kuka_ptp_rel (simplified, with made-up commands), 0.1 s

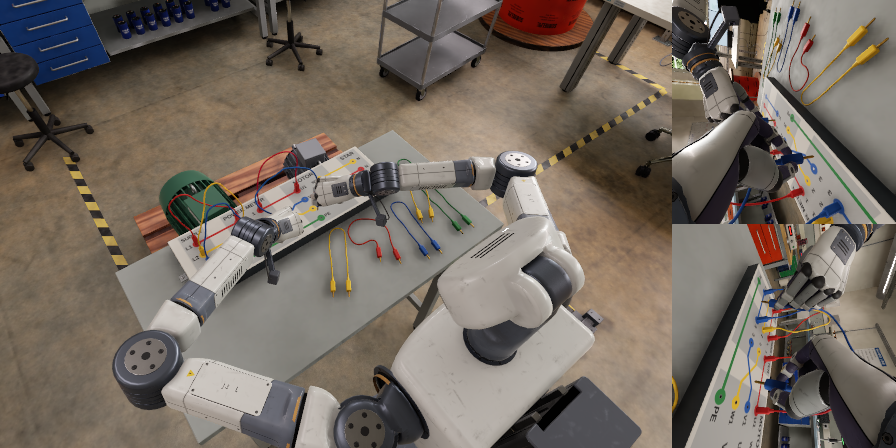R joints 74 46 -82 107 53 -33 -15, 623 -82 146, 64 3 -76, 19 96 19, 2, tips 16 33 124, 16 56 125, 6 45 62, -11 43 56, -22 42 51. L joints 95 42 -103 104 89 -33 -50, 590 60 146, 59 -5 -81, 17 98 6, 1, tips 18 -36 124, 18 -59 125, 7 -45 63, -11 -43 56, -22 -42 51. Torso joints 706. Base. Camera 14 331 1043, 46 -36 -81, -59 -81 2

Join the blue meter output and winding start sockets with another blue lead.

R: PTP_REL {A1 1.15, A2 -0.65, A3 -1.92, A4 -2.75, A5 2.25, A6 2.67, A7 -5.68}
R: GRIP(0.0)
R: SET_thumb({thumb_x -0.1, thumb_y -2.1, thumb_z 0.5})
R: SET_index({index_x -0.8, index_y 2.1, index_z 0.9})
L: PTP_REL {A1 -2.07, A2 -0.28, A3 0.75, A4 -0.53, A5 -7.88, A6 2.70, A7 6.13}
L: GRIP(0.4)
